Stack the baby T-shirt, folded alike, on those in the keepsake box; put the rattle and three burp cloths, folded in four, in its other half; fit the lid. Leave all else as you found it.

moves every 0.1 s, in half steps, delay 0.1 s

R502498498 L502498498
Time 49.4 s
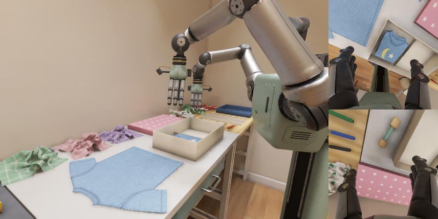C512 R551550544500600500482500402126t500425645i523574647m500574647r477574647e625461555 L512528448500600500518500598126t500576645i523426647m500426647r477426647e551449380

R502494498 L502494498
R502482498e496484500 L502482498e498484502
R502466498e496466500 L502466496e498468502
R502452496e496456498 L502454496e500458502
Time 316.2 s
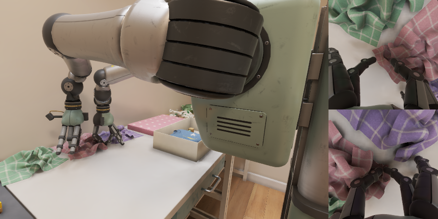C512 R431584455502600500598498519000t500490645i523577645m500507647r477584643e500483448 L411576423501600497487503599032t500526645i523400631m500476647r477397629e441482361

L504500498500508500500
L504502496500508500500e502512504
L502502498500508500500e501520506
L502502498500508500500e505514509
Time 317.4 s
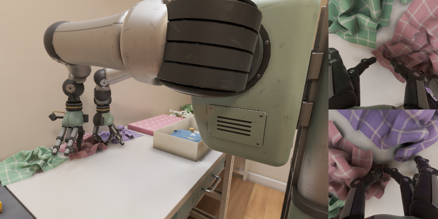C512 R431584455502600500598498519000t500490645i523577645m500507647r477584643e500483448 L411578423500600496506504600032t500525645i523400631m500476647r477397629e441486362

L504502498500508500500e503512506
L504502498500510500500e503512506
L502502498500510502500
L502504498498508500500
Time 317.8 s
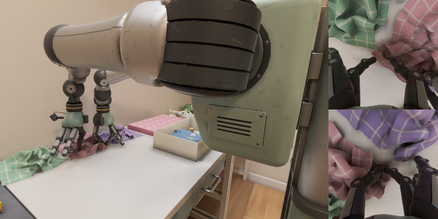C512 R431584455502600500598498519000t500490645i523577645m500507647r477584643e500483448 L411578424500600496514504599032t500525645i523400631m500476647r477397629e441488362

L502504498498508500500
L502502498500508500500
L502504498500508500500
L502506496e503520508
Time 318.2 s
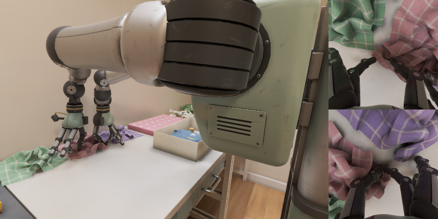C512 R431584455502600500598498519000t500490645i523577645m500507647r477584643e500483448 L411579423500600495520505598032t500525645i523400631m500476647r477397629e442488363

L504510498
L502514498
L502514498
L502512498
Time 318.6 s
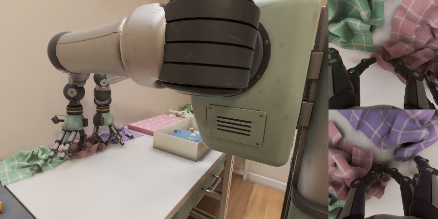C512 R431584455502600500598498519000t500490645i523577645m500507647r477584643e500483448 L411582423500600495521505598032t500525645i523400631m500476647r477397629e442492364

L502508498
hold
hold
hold
hold
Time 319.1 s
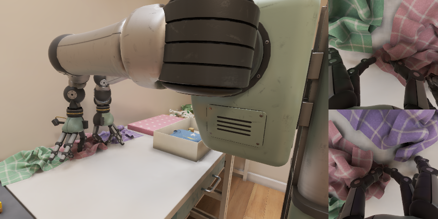C512 R431584455502600500598498519000t500490645i523577645m500507647r477584643e500483448 L411584424499600495521505598032t500525645i523400631m500476647r477397629e443493364

L502500498
L502504496
L504506496
L502506498
L502506498
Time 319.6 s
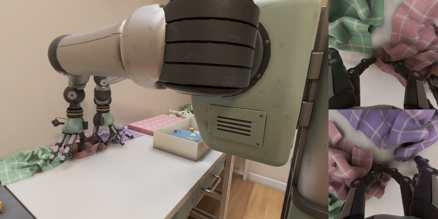C512 R431584455502600500598498519000t500490645i523577645m500507647r477584643e500483448 L411584423499600495521505598032t500525645i523400631m500476647r477397629e442493364

hold
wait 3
Lt500502501
L503506494
hold
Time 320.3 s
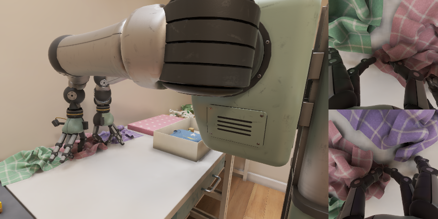C512 R431584455502600500598498519000t500490645i523577645m500507647r477584643e500483448 L411585424500600495521505598031t500524645i523400631m500476647r477397629e442493364

hold
L502506496t500500501i500498498m500503500
Lt500496500m500506499
Lt500496500m500506499
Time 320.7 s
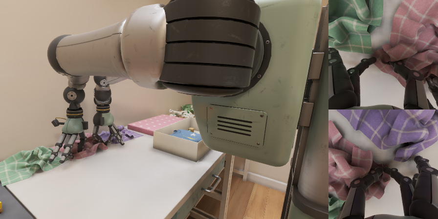C512 R431584455502600501598498519000t500490645i523577645m500507647r477584643e500483448 L411585424500600496521504598029t500524645i523400631m500478647r477397629e442493364

Lt500496500m500506499
Lt500496500m500505500
Lt500496500m500504500
Lm500504500
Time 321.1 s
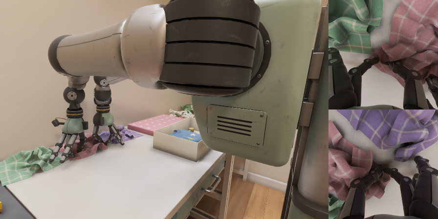C512 R431584455502600500598498519000t500490645i523577645m500507647r477584643e500483448 L411585424499600496521504598019t500520644i523400632m500484646r477397629e442493364

Lt500497501m500504500
Lt500497501m500504500
Lt500497501m500504500
Lt500497500m500505500
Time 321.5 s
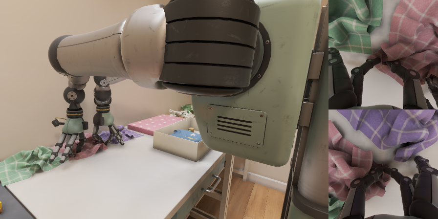C512 R431584455502600500598498519000t500490645i523577645m500507647r477584643e500483448 L411585424499600495521505598010t500516644i523400632m500488646r477397629e442493364

Lt500496500
Lm500505500
Lt500497501m500505500
L503506494t500501501m500506500
Lt500499500m500505498
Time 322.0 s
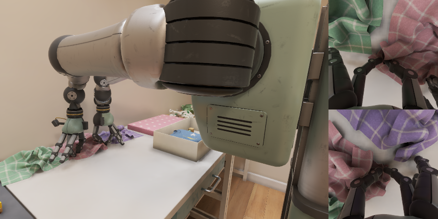C512 R431584455502600500598498519000t500490645i523577645m500507647r477584643e500483448 L411584424499600495521505598003t500512645i523400632m500492648r477397629e443493364

Lt500492497i500499499m500514494r500502502
L504506496t500486494i500502502m500521489r500505505
Lt500484493i500505504m500524486r500508506
Li500507505r500507506
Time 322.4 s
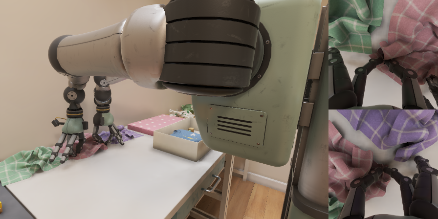C512 R431584455502600500598498519000t500490645i523577645m500507647r477584643e500483448 L411585424499600495521505598001t500512645i523402633m500493647r477401632e442493364

Li500506505r500506505
Li500507504m500524487r500507505
L502506496i500507504r500505504
Li500506503r500503502
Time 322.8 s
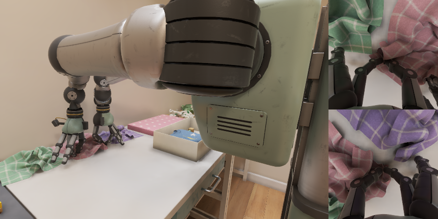C512 R431584455502600501598498519000t500490645i523577645m500507647r477584643e500483448 L411585424499600495521505598000t500512645i523412640m500494647r477410639e443493364

Li500507504r500503502
Li500507504
Li500506503
hold
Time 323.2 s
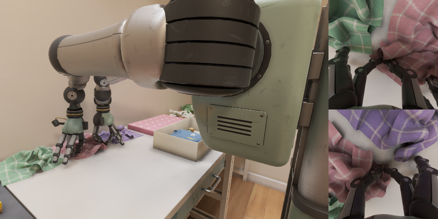C512 R431584455502600500598498519000t500490645i523577645m500507647r477584643e500483448 L411585424499600495521505598000t500512645i523420644m500494647r477412641e443493364

hold
Li500501500
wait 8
R506500499 L504498496
R506492499500500498500 L505490494500498500500
R508480499500502498500e498502496 L505478492502494500500
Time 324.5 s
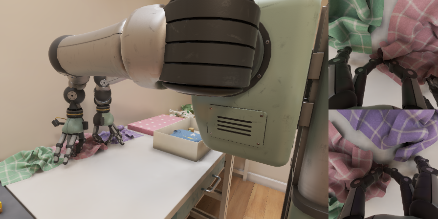C512 R431584455502600500598498519000t500490645i523577645m500507647r477584643e500482449 L411584424499600495521505598000t500511644i523422645m500494647r477412641e442493363

R510466497500502498500e500500500 L507468491502492500500
R515458495e504488504 L507460487502488500500
R517458494e508474505 L511456485502486500500e486468481
R523460492 L514458481502486500500e486460475
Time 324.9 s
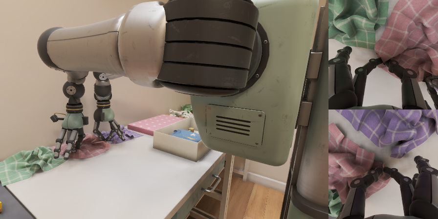C512 R433577455503600501598497518000t500490645i523577645m500507647r477584643e503478451 L412577422500600497513503599000t500511644i523422645m500494647r477412641e438487357

R527458489 L516458477502486500500e487460473
R529462487 L520460478500484500500e489470473
R531464487 L520462476500484500500e492468477
R533462487e524468518 L522464476500486500500e494462475
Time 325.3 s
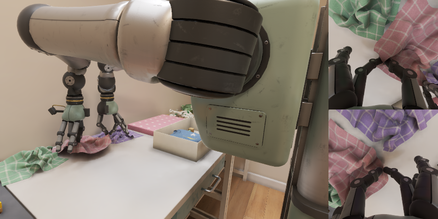C512 R438569453503600501598497519000t500490645i523577645m500507647r477584643e507472455 L415569418499600498503502600000t500511644i523422645m500494647r477412641e435480351

R534464485500500502500e524470518 L522464476500486498500e496462476
R532464485 L524462478502488498500e496466476
R530464485 L524464478502490500500e500460476
R530464483498500500500 L524464476500492500500e502460478
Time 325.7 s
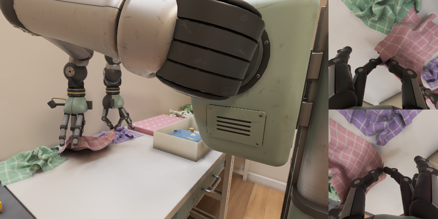C512 R444561450502600501598498519000t500490645i523577645m500507647r477584643e513465460 L420561413500600499493501600000t500511644i523422645m500494647r477412641e433471344

R532466483 L526464476500492500500e504462480
R532466483 L528466479500492500500e506462478
R532468483500500502500e522474506 L528468477500492500500e508462481
R530470485e522474504 L526470478500494500500e510462481
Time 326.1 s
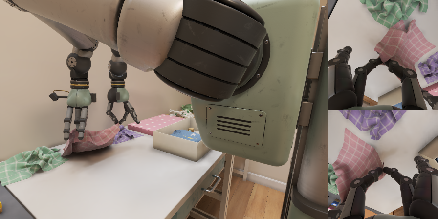C512 R450553446502600500598498519000t500490645i523577645m500507647r477584643e519460463 L425554409500600499486501599000t500511644i523422645m500494647r477412641e434462338

R525474486 L524474482500494498500e511466485
R519482488 L517482488e509474491
R513488493 L511488491500498500500e507482495
R506494497 L507494495e504492498
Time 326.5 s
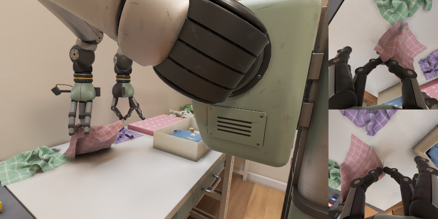C512 R456548443501600500598499519000t500490645i523577645m500507647r477584643e524454465 L430548405500600500482500598000t500511644i523422645m500494647r477412641e436453334

hold
hold
hold
hold
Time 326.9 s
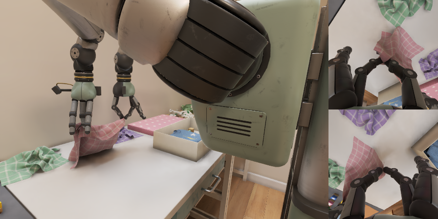C512 R456547443501600500598499519000t500490645i523577645m500507647r477584643e524454465 L430548405500600500481500598000t500511644i523422645m500494647r477412641e437453334

hold
L502498500
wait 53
R507498495500502500500 L506500497500498500500
R513498489e502490496 L509500491500496500500
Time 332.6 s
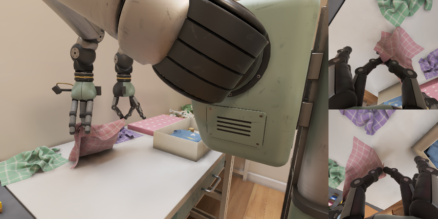C512 R456547443501600500598499519000t500490645i523577645m500507647r477584643e524454465 L431548405500600500481500598000t500511644i523422645m500494647r477412641e437453334

R520498484500504498500e505482492 L513500485500494500500
R526498478500506498500e504488496 L520500482498492500500
R533500475500508498500e506496503 L522504476496490500500
R535502473500510498500 L525506474496488500500
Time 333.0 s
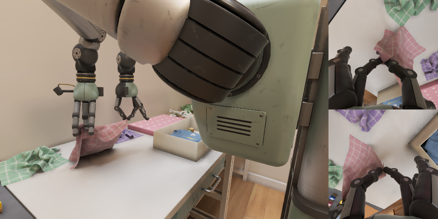C512 R461547439502600500599498515000t500490645i523577645m500507647r477584643e525452465 L434548402500600499476501597000t500511644i523422645m500494647r477412641e436453332

R535504471500510496500 L527508474496488498500
R533502471500510496500 L526508476498488498500
R533502473500508498500 L524510476498488500500
R533504475498508498500 L524512476496488500500
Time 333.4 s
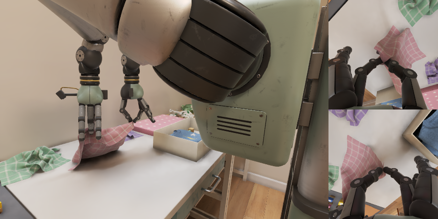C512 R468548433504600500600496507000t500490645i523577645m500507647r477584643e527452466 L439550396501600497467504594000t500511644i523422645m500494647r477412641e435454329

R531510475498508496500 L524514476496490498500e502496498
R529514475501508494500 L524516478496492498500e506488501
R527518474501506494500 L522518478496492498500e502496500
R527524474500506496500 L522522476496490498500
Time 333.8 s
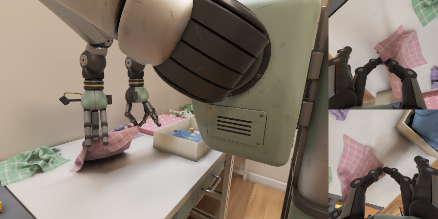C512 R474551428507600500600493502000t500490645i523577645m500507647r477584643e527453467 L444554392503600494461507592000t500511644i523422645m500494647r477412641e435453327

R526530476498508496500 L522524478496490498500
R524532478498508496500 L524526480496492498500
R526532478500506496500 L524526480494492497500
R526532476500506496500 L524526480494492499500
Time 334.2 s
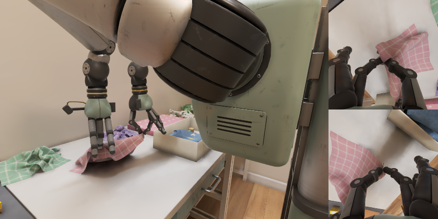C512 R479558423511599499599489496000t500490645i523577645m500507647r477584643e525457467 L449560387505599491454510588000t500511644i523422645m500494647r477412641e433456327

R526530478500506496500 L524524478496492500500
R526528478498506496500 L526522478496492498500
R528524477499506494500e486514495 L526520478496492498500
R530522477499506494500 L526520480496492498500
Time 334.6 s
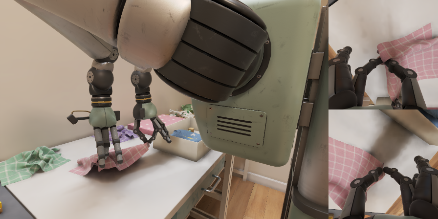C512 R485565418514599498599486491000t500490645i523577645m500507647r477584643e522462467 L454565382507599488449514585000t500511644i523422645m500494647r477412641e432459327

R530522477501504494500 L528520479494494495500
R530522479501504494500 L528518481494496495500
R530522479499506494500 L530516481494494495500
R530520479499504494500 L530516481494494497500
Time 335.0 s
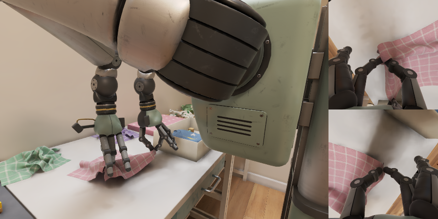C512 R491570413519598497597481488000t500490645i523577645m500507647r477584643e519465466 L460570378511598485446519582000t500511644i523422645m500494647r477412641e430463328

R530518481499504494500 L528514481494496497500
R526514482499504494500 L524510484496496498500
R519510488 L517506490496496498500
R513506491500500498500 L513504491
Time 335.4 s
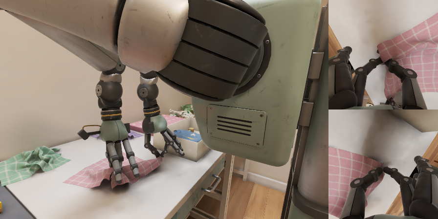C512 R497574409523597496596477485000t500490645i523577645m500507647r477584643e517469466 L466573374513597482443523579000t500511644i523422645m500494647r477412641e430466329

R508502497
R504500498
hold
hold
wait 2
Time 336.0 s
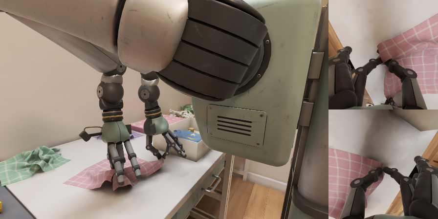C512 R498574408524597496596476485000t500490645i523577645m500507647r477584643e516470466 L467573373514597481443524579000t500511644i523422645m500494647r477412641e429466329

hold
hold
hold
hold
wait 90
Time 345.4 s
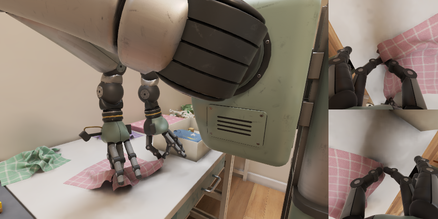C512 R498574408524597496596476485000t500490645i523577645m500507647r477584643e516470466 L467573373514597481443524579000t500511644i523422645m500494647r477412641e429466329

hold
hold
hold
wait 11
L502502498t500488494i500498499m500521488
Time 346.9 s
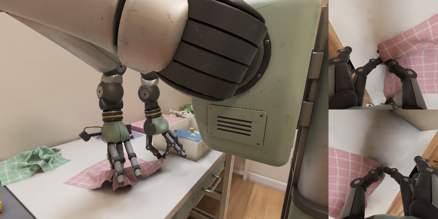C512 R498574408524597496596476485000t500490645i523577645m500507647r477584643e516470466 L467573373514597481443524579000t500511644i523422645m500494647r477412641e429466329

L502504498t500497497i500490495m500507494r500494496
L500506498502500500500t500509500i500482490m500490499r500489491
L500506498504500502500t500514501i500483489m500483500
L500506498t500515501i500487491m500481501e500498500
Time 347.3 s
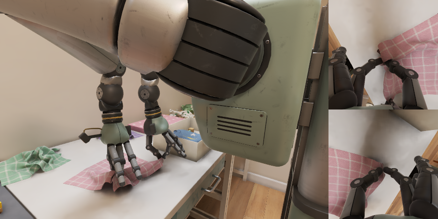C512 R498574408524597496596476485000t500490645i523577645m500507647r477584643e516470466 L466574373514597482443523579006t500514644i523409638m500490645r477406637e429467329

L502508498502500502500t500509501i500491493m500489501r500495496
L502506498m500496500
L502504498
Li500499499r500496497
